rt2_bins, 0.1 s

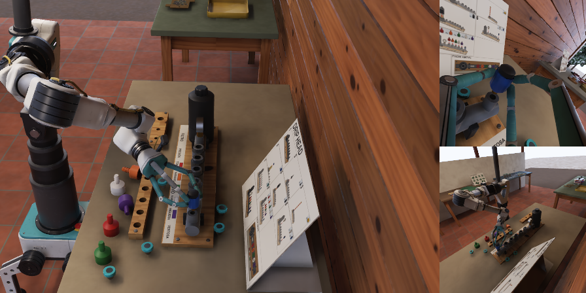R 564 -501 141, 63 -75 -18, -76 -64 0, 26, tips 0 -41 203, 8 1 199, -8 1 198. Base. Camera 652 -1530 1024, 0 83 -56, 100 2 2

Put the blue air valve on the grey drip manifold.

0 127 128 124 128 128 128 239 128 128 128 128 128 128 128 128 128 128 128 128
